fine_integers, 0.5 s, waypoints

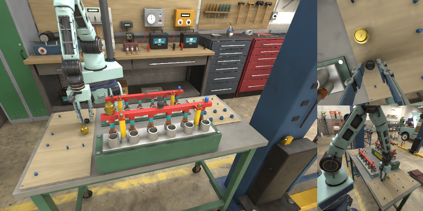R 386 -151 34, -1 0 -100, -25 -97 0, 40. Base. Camera 1176 -174 567, -72 43 -54, 50 87 3
38567,-15076,3382,31147,-3993,-79,3986,0,0,0

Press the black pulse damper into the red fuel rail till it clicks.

38605,-15088,3275,31140,-3997,-60,0,4,15,0
